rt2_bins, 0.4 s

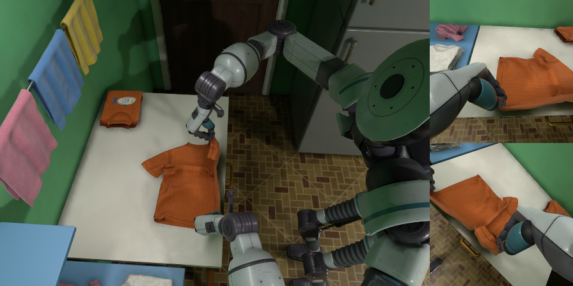R 597 -253 946, -42 -10 -90, 88 22 -43, 0, tips 19 48 153, 27 61 154, 6 61 155. L 569 56 860, -15 -53 -83, -93 -21 30, 0, tips 19 -49 154, 30 -60 154, 6 -63 156. Base. Camera 560 520 1963, 1 -59 -81, -100 -4 1

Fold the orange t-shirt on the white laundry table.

0 159 127 110 128 128 128 255 128 128 128 128 128 128 128 128 128 139 127 123 126 129 126 255 128 128 128 128 128 128 128 128 128 128 128 128
